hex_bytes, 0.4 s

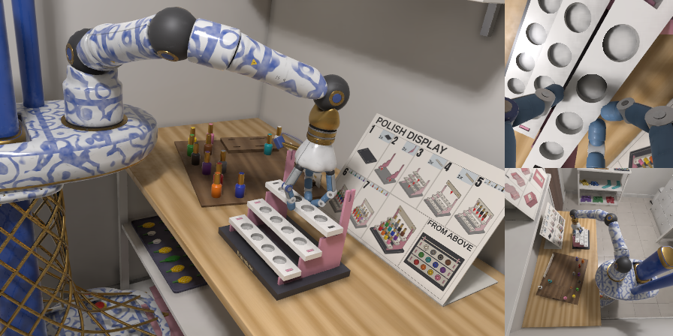R 166 497 906, -6 100 -2, 86 7 50, 34, tips 0 -36 147, 10 16 141, -11 16 141. Base. Camera 626, 4 42 90, 100 -10 0

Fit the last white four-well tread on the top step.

7FE803876800800800DF0800800800800800800800800800800800800
